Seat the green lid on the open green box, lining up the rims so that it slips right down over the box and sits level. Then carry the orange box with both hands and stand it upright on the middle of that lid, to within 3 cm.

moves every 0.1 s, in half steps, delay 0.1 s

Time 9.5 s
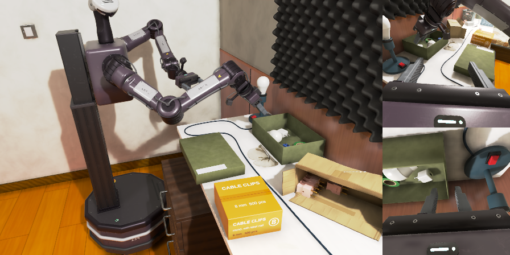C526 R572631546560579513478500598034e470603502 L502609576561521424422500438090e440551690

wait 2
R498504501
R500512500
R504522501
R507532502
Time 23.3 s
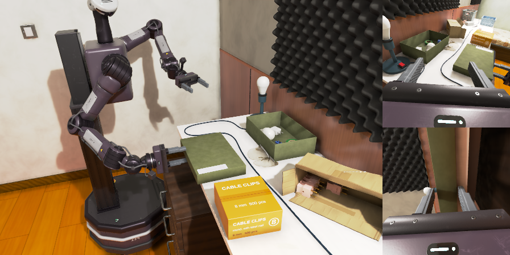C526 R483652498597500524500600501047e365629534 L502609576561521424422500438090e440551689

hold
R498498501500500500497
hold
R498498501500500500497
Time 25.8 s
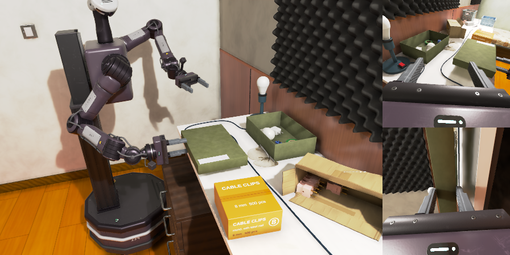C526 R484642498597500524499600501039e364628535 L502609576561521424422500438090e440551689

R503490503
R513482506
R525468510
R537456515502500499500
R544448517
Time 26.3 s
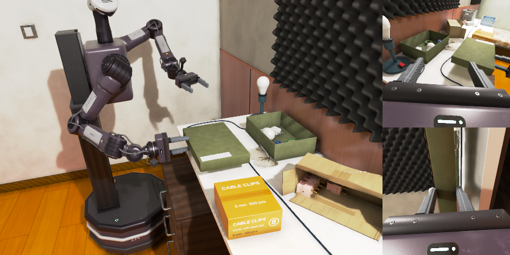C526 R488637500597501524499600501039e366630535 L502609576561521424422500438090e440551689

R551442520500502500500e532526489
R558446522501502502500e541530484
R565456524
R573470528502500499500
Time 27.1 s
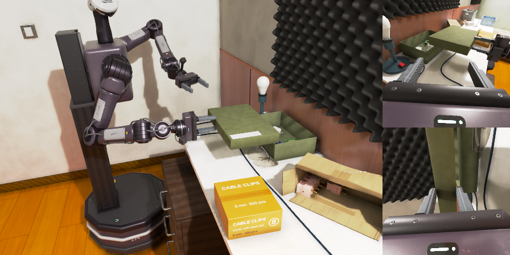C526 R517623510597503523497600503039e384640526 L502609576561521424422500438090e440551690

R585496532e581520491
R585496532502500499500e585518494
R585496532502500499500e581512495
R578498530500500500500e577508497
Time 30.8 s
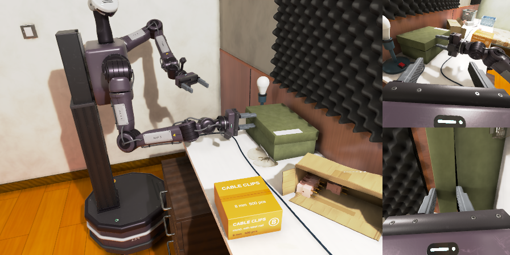C526 R558633526597505522494600503039e418647526 L502609576561521424422500438090e440551690

R496512501497500497500
R498512501
R498510501497500497500
R498508501
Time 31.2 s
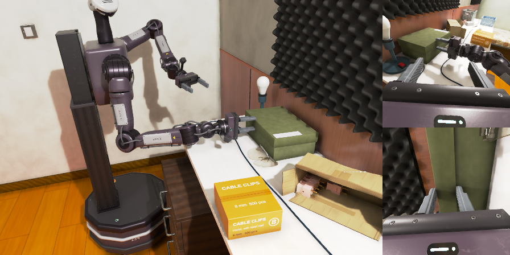C526 R558636526597504522496600501039e417647526 L502609576561521424422500438090e440551690

R496504501
hold
R499498503499500498500
hold
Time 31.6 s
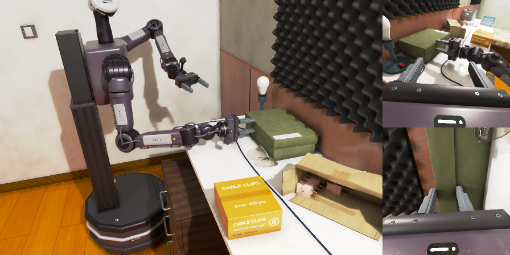C526 R558637526597504522496600501039e417647526 L502609576561521424422500438090e440551690

R498496501
R498496501500500500516
hold
R496496501
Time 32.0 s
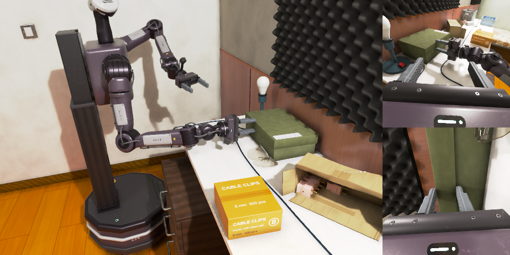C526 R558638526597504522496600501039e417647526 L502609576561521424422500438090e440551690

hold
hold
hold
hold
hold
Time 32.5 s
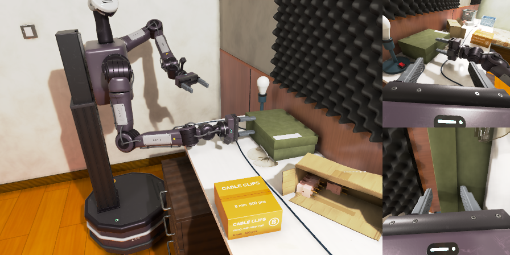C526 R558637526597504522496600501055e417647526 L502609576561521424422500438090e440551690

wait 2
R498498501
R498502501498500505500e508500504
R500506500498500511500
R500510500497500516500
R500514500494500519500
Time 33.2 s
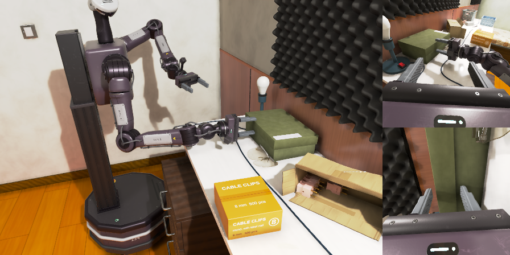C526 R558639526597510522490600499055e418646525 L502609576561521424422500438090e440551690

R500516500493500522500
R498518501493502522500
R498512501496502518500
R498508501496500514500
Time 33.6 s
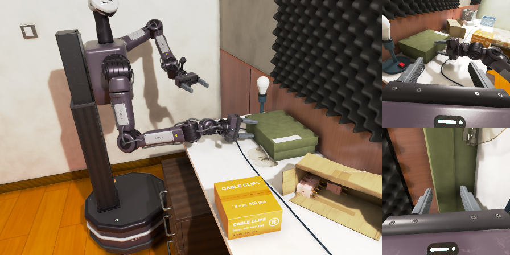C526 R559642526595524521477597495055e420646523 L502609576561521424422500438090e440551690

R496500499
R492496501499500503500
R480486498501500502500
R468476494
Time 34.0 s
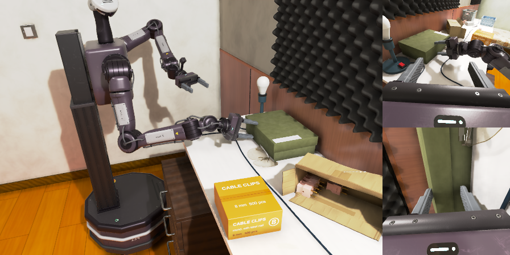C526 R558643526593531520470595494055e420645521 L502609576561521424422500438090e440551690

R459464491
R454460490
R462466494
R473476496e490500501
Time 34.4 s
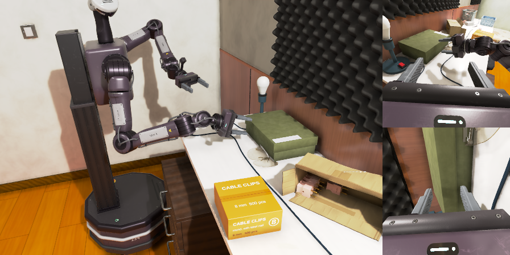C526 R550637524593531520470595494055e415645519 L502609576561521424422500438090e440551690

R485488499
hold
hold
hold
R498496501
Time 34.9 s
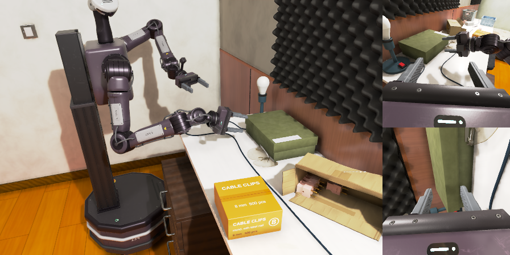C526 R547634523593531521470595494055e414645519 L502609576561521424422500438090e440551690

R497492492498500501461 L496498501500500500485
R496486476495502504500
R495478449492504507500
R494468422489506510500
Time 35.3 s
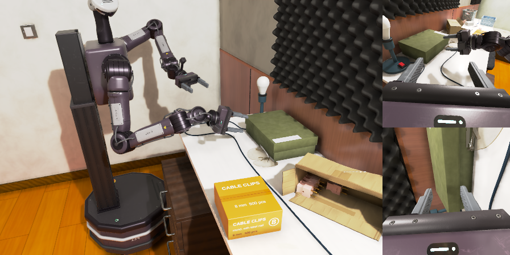C526 R546631517592534518467594491047e415643515 L502609576561521424422500438080e440551690

R491460401484506514500
R491454393482508517500 L497500499
R489452389482508517500e543448428 L498504488499504498500
R489454389482508517500e542442433 L499512473497510497500
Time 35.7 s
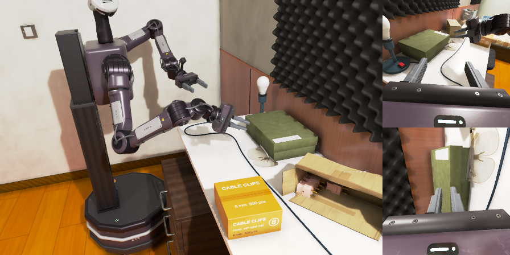C526 R545622494588546508456588482016e423633499 L502609575560521423421500438075e441552689

R491460389482508517500e535436435 L496522453495514498500
R491470387481508517500e528434440 L495530432495520498500
R489484383481508519500e520438449 L495534419492524496500
R489498381481510519500 L495536417492526496500
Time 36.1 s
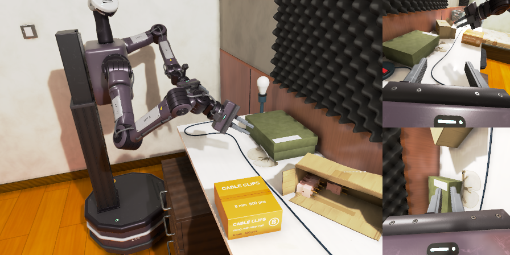C526 R543617469581558496443578474016e429620486 L502616561549516414413499451075e448560679

R488506379481510517500 L495536419492526496500
R486510380479510518500 L493536420492526496500
R486512380479510518500 L493536420492526496500
R488512379481508517500 L495536425494522496500e510580437
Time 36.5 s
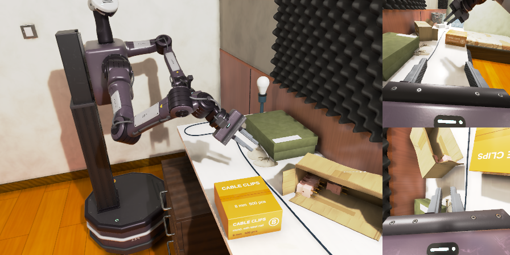C526 R541618445573566483432566468016e430611481 L501623544533511406406499467075e453570669

R488512379481508517500 L497536437495516498500e500584456
R486512380479510518500 L499538454496510499500e495576460
R487510388481510517500 L502534468e493558467
R488508405484508514500 L503526478e493544473
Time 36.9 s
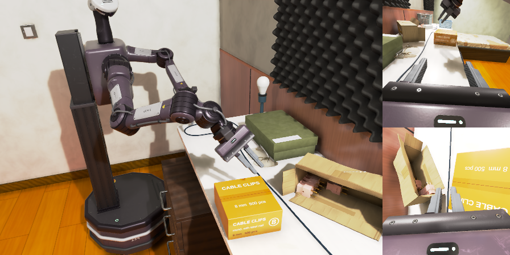C526 R538622415560573468421550464016e434594474 L501633530522507403403500478075e453590656

R491506419485506512500 L503522484500500500500
R492504435487506511500 L501518489
R491502455492504507500e527458504 L498510494
R490500470494504502500e521482505 L497504499
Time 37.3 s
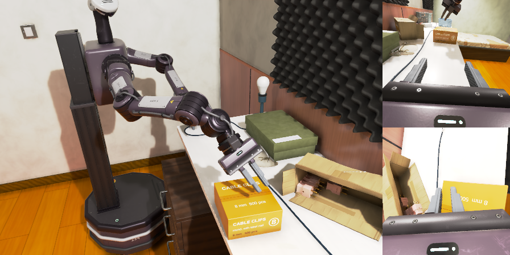C526 R538624400553574459416540463016e441582474 L502637528522507403403500478075e452594653

R490500478494502502500e520496508 L497500499
R490498478495502504500e525500510 L497500499e498508494
R490500478495502504500 L497502499e497514492
R493498479495502504500 Le498510494
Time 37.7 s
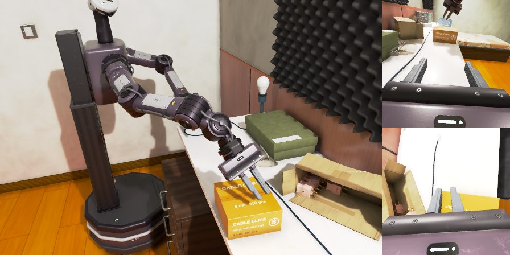C526 R536624394551574456415537463016e445581476 L502638527522507403403499478075e452596652

R493498481495502504500 L500498500
R493502481495502504500 L497500499
R493500473495502504500 L497500499
R493502468493502505500
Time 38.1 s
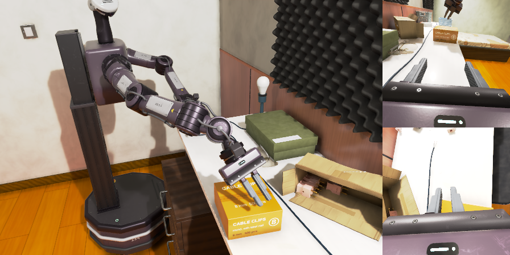C526 R536624387548574452413533463016e451580478 L502638526522507403403500477075e452596652

R494502483495502504500
hold
hold
hold
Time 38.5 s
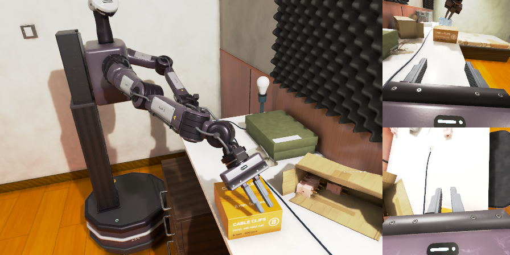C526 R536625385546574451412530463016e453579480 L502638526522507403403500478075e452596652

hold
hold
R496508506
R496522506e506512504
R494540506e504522505
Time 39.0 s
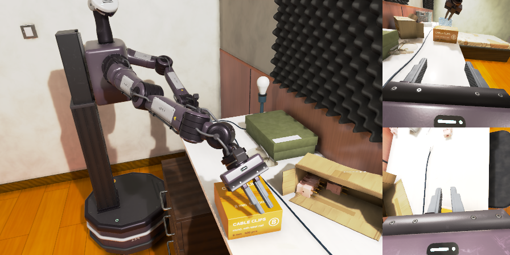C526 R536628385546574451412530463016e454580480 L502638527522507403403500478075e452596652

R494552506e505526507
R493550511e502528506
R491540518e492534501
R488520525
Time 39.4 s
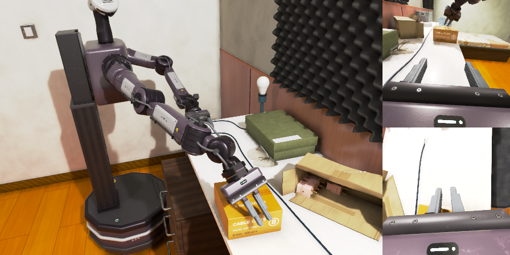C526 R536638385546574451412530463016e454585481 L502638526522507403403500478075e452596652

R487508536502500499500
R486502545506498498500
R486502551509496497500
R485504554509496497500e459520487
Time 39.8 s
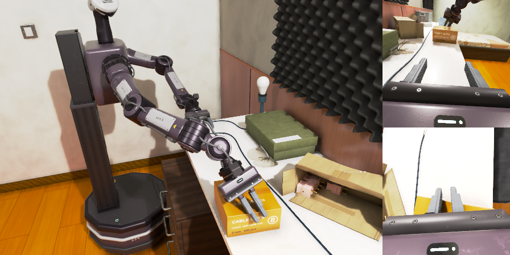C526 R534640394548575454413533463016e443591477 L502638526522507403403500478075e452596652

R481504562512494498500e458534493
R478506571516494497500
R480506577518494496500
R481506579518492496500
